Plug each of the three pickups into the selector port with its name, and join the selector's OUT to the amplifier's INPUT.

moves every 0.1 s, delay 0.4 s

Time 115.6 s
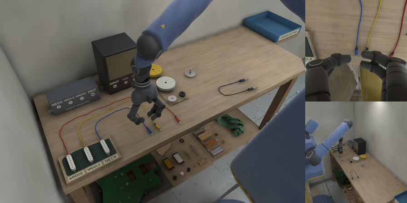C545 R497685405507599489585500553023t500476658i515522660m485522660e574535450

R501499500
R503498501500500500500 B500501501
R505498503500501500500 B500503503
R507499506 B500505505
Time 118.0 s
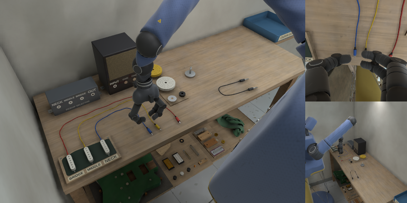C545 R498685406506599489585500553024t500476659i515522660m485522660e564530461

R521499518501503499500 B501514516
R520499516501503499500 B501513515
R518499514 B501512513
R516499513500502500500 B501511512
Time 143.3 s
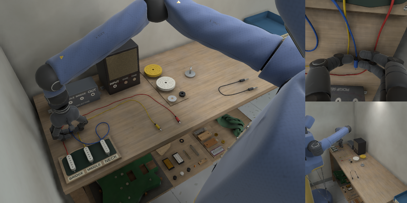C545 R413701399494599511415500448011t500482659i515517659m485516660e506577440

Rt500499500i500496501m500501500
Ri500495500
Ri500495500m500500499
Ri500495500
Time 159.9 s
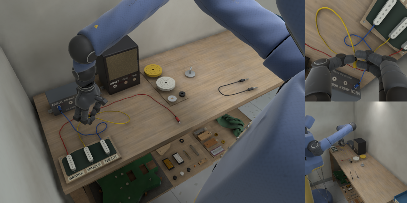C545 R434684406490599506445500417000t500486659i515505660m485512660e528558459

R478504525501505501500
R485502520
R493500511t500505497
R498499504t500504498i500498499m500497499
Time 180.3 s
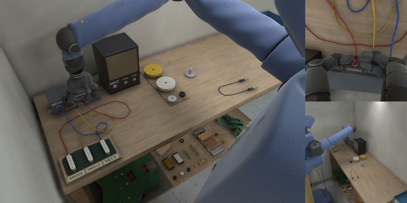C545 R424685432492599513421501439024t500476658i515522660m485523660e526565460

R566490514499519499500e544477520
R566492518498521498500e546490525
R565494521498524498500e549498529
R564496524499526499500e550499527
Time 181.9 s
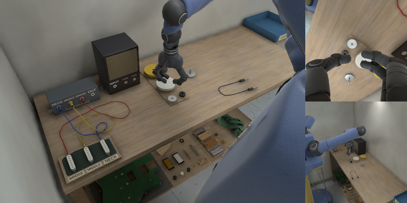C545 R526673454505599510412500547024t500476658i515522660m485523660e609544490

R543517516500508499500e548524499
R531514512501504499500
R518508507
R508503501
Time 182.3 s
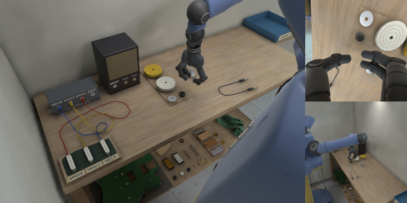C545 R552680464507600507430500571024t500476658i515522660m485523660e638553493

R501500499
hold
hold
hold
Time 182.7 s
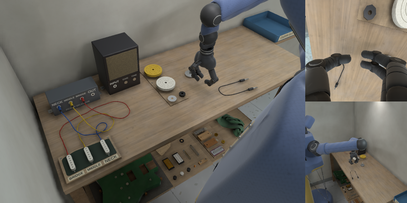C545 R566687470507600506436500577024t500476658i515522660m485523660e654561493

hold
R500499499
hold
hold
R499498499
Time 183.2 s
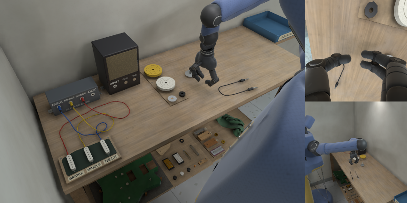C545 R567687470508599507436500577024t500476658i515522660m485523660e654561493

hold
B500500499
B500500491
B500500476
B500500459
B500500445
B500500436
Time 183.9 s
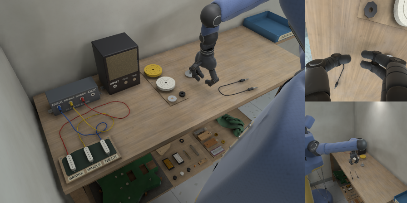C545 R567687470508599507436500577024t500476658i515522660m485523660e654561493

B500500432
B500500433
R499499499 B500500440
B500500452
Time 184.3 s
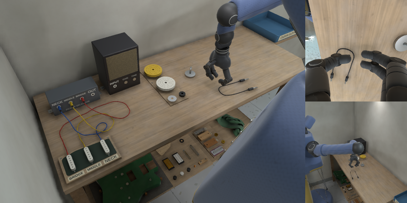C545 R584687472509599506445500583024t500476658i515522660m485523660e674561485

B500500467
B500500484
hold
hold
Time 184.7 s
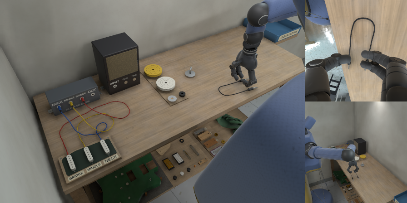C545 R618687469509599504463500593024t500476658i515522660m485523660e705561466

hold
hold
R502509497500499500500
R503520496
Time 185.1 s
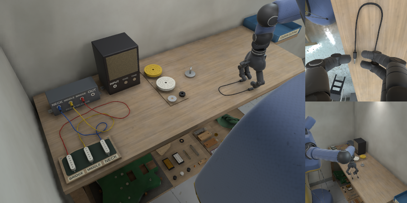C545 R624687468510599504467500594024t500476658i515522660m485523660e714561459

R502527496500499500500
R501526498e500515505
R500521498e499511504
R500513498
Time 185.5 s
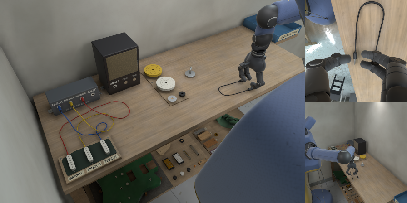C545 R625690468510599503466500594024t500476658i515522660m485523660e715562459

R499505498
hold
Ri500501500
hold
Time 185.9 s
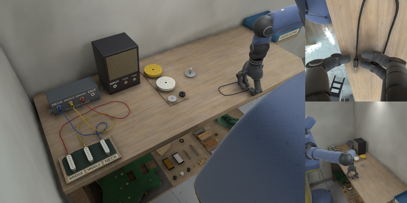C545 R626701467510599503465500594024t500476658i515522660m485523660e713568462

Rt500504500i500496500m500496500
Rt500505500m500495500
Rt500505500i500496500m500495500
R500499499t500503500i500496500m500495500
Rt500503500i500496500m500495500
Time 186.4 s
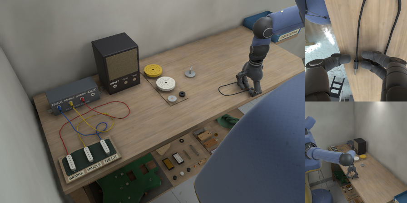C545 R626701467510599504466500594024t500476658i515522660m485523660e713569462

Rt500503500i500496501m500495500
R499499499t500504500i500496501m500495500
Rt500504500i500496501m500495500
Rt500504500i500495500m500495500
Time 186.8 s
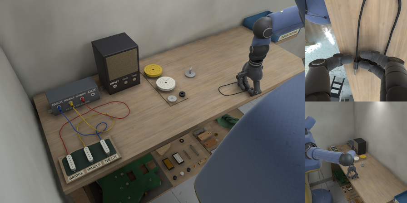C545 R625702467510599504465500594014t500481658i515518659m485517660e713569462

Rt500499500i500495501m500500499
Rt500500499i500499500m500499499
Rt500502498i500500499m500497498
Rt500505497i500499498m500495498
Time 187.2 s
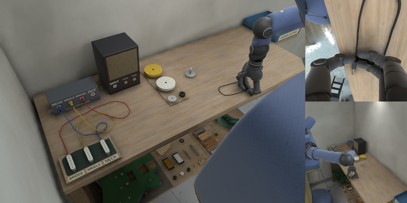C545 R625701467510599504466500594005t500485659i515513660m485512660e713569462

Rt500506498i500498499m500494498
Rt500505498
R499496499i500498499
R499493499i500498499
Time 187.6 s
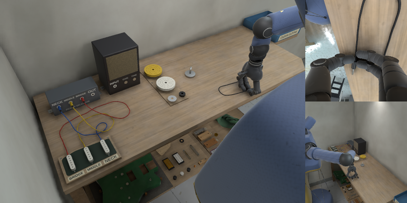C545 R625702467510599504465500594003t500485658i515509660m485511660e713569462

R499490498
R500488498
R500485499
R500485499
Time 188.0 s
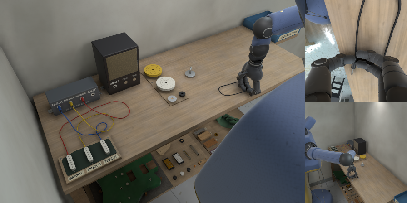C545 R625701467510599504465500594001t500487658i515509659m485510660e713568462

R499490499
hold
hold
R499498499
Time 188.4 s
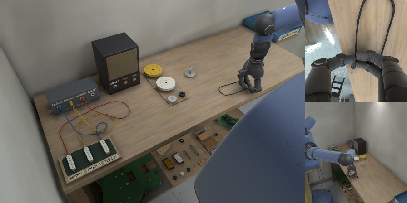C545 R626697467510599504465500594000t500486658i515509659m485510661e714567461

hold
hold
hold
R500498499
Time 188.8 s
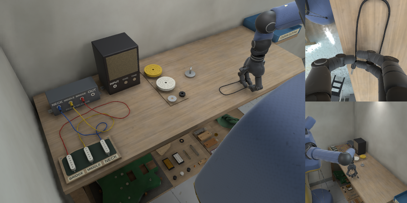C545 R625695467510599504465500594000t500486658i515509659m485510661e714566460

hold
hold
hold
R500492498
R499483499500499500500e505492494
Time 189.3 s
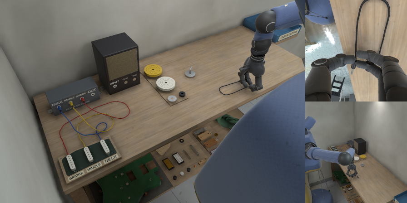C545 R626694467510599504465500594000t500486658i515509659m485510661e715566460

R499468502500493500500e508485489
R499456505500485500500e511482485
R499447512500474500500e514481482
R499444518500464499500e514481482
R499446524500459499500e512484483
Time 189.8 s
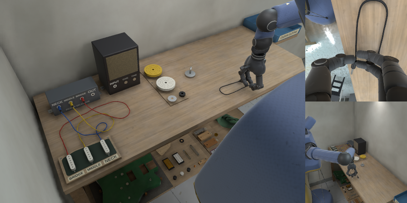C545 R626693467510599504465500594000t500486658i515509659m485510661e715564459

R499449528500460499500e510486485
R498451530500461499500e508487487
R498451531500461499500e505488489
R498451531500460499500e503487490
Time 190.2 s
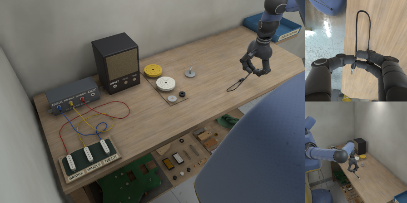C545 R625671472507599507435499576000t500486658i515509659m485510661e720555452

R499451528501460499500e502487491
R499451525501460499500e501485491
R498449521501460499500e498479489
R498446517501460499500e496474486
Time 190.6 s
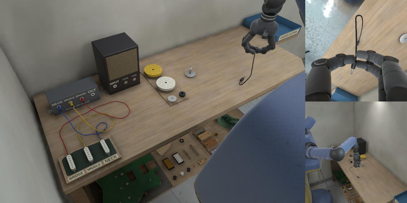C545 R625651485503600510404500527000t500486658i515509659m485510661e723549446

R497443509501466499500e493468484
R493442501501475499500e489462482
R488444494500486499500e485461483
R483449490500494500500e482464485
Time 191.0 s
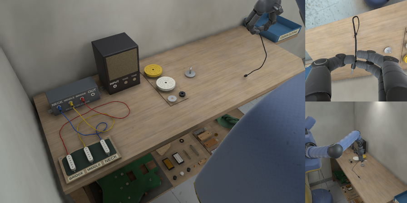C545 R625633496498599510403501477000t500486658i515509659m485510661e723541442

R477458486e482470489
R473468483e481477495
R467480480e480483501
R461489477e476478496
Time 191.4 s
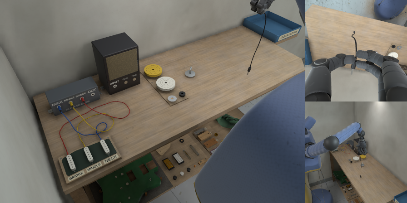C545 R622607499495599509423501436000t500486658i515509659m485510661e718525434

R455496473e473475495
R450497469e471480501
R445499467e469486508
R442500465e465488510
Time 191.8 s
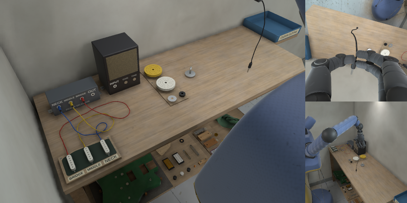C545 R613594494494599509424501435000t500486658i515509659m485510661e710513431

R440499464e461488510
R438499463e458488510
R437499462e456489510
R438499462e454490509
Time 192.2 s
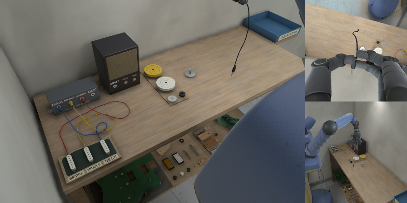C545 R591592481495599509424502435000t500486658i515509659m485510661e696503430

R438499463e452492508
R438499463e450493507
R439499463e449494505
R441499464e449495503
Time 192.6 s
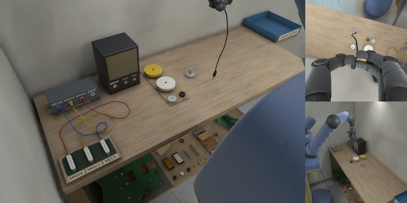C545 R569592468496599509424503436000t500486658i515509659m485510661e676496433

R446499467e452497502
R451499470e456498500
R456500474e461499500
R462504477499500501500e465502501
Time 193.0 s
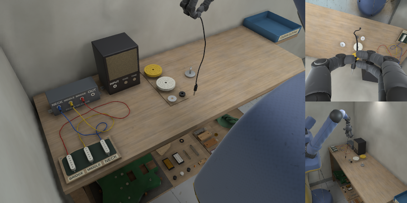C545 R540592451496599509424503436000t500486658i515509659m485510661e653491434

R468512481e469508507
R473522483e471516517
R477534487
R480547491
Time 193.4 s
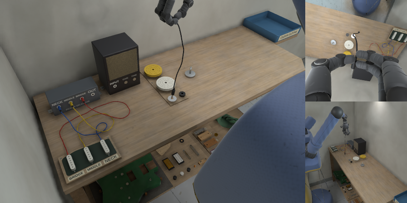C545 R519593439495599509424502436000t500486658i515509659m485510661e633489433

R478557497e468528524
R473562503e462532523
R464565509e453536521
R455566513e446540518
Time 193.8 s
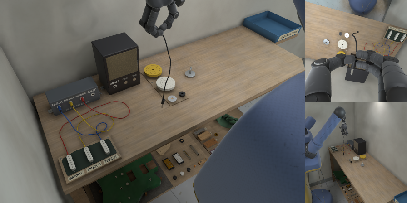C545 R507602433495600509423502436000t500486658i515509659m485510661e620493438

R451566512e443543514
R451565506e443545511
R458565500e448545509
R466565495e454545507
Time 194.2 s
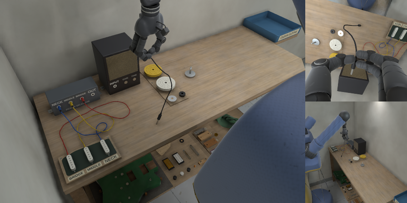C545 R498624434495600508424502436000t500486658i515509659m485510661e602506446

R476564493e462544507
R484562494e469543507
R488553500e477538507
R491542506
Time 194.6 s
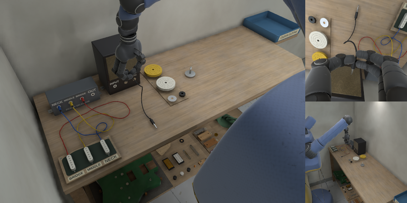C545 R478652438496600508424502435000t500487658i515508659m485510661e578524450

R492526511
R492514513
R492505513
R493501511
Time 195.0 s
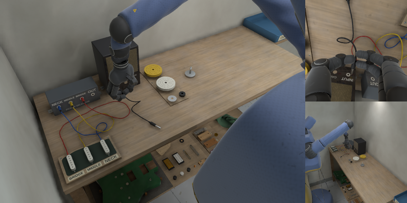C545 R468682436496600508424502435000t500486658i515508659m485510661e564541452

R495499507
R497499504
hold
R499498500
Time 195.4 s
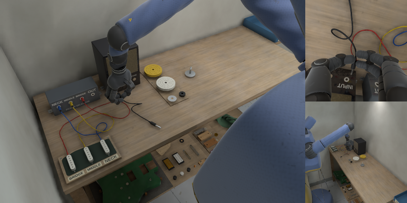C545 R464690441495600508424501435000t500486658i515508659m485510661e561548454

hold
hold
hold
hold
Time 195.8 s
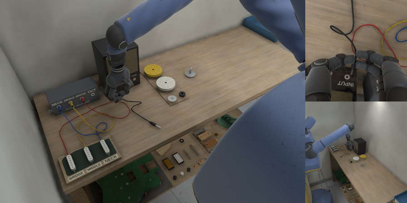C545 R463690444495600508424501435000t500486658i515508659m485510661e560549454

hold
R501500500
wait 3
R502499502
R504500506
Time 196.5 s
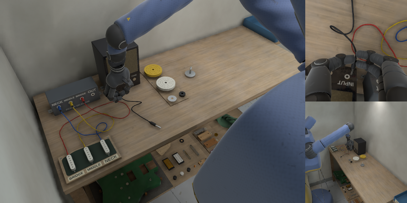C545 R463690444495600508424501435000t500486658i515508659m485510661e560549454

R503501508e502501502
R502500506
R500499503
hold
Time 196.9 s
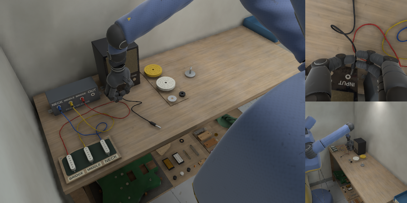C545 R464690445495599508424501435000t500486658i515508659m485510661e561549454

hold
hold
R498499500500502500500
R496499501500504500500
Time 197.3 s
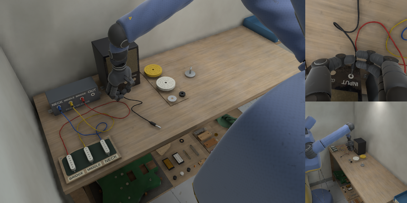C545 R464690447495600508424501435000t500486658i515508659m485510661e562548455

R496499502
R497499502
R497501504
R496503506
R496502507
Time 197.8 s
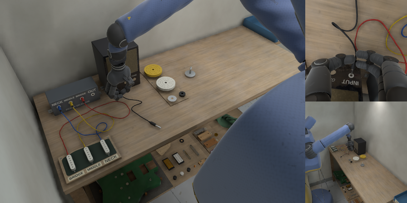C545 R463690448495600508422501438000t500486658i515508659m485510661e561549455

R496499506
R497497503
hold
R499499501
